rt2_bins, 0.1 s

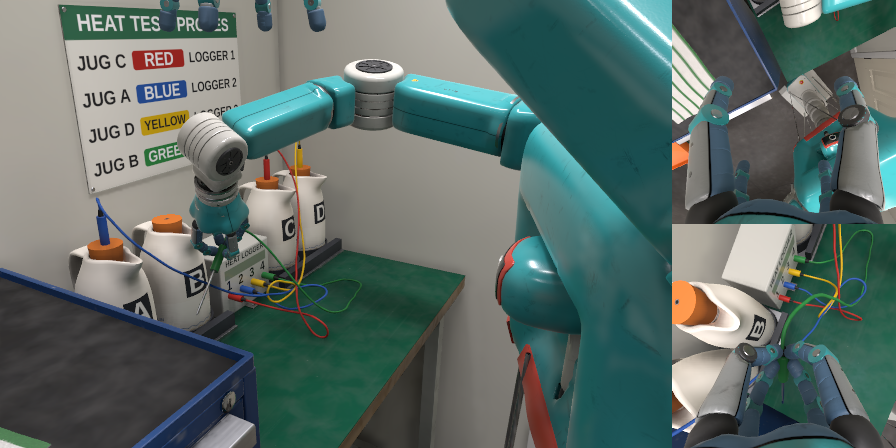R 557 -273 209, 20 -48 -85, -66 57 -48, 10, tips 0 -11 122, 10 0 122, 0 13 123, -15 0 123. L 417 -37 543, 0 0 -100, 0 -100 0, 126, tips 0 73 123, 73 0 123, 0 -73 123, -73 0 123. Base. Camera 230 468 532, 18 -92 -34, -98 -19 0

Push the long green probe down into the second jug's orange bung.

0 137 124 144 115 126 134 255 128 128 128 128 128 128 128 128 128 128 128 128 128 128 128 128 128 128 0 128 128 128 128 128 128 128 128 128 128 128 128 128 128 128
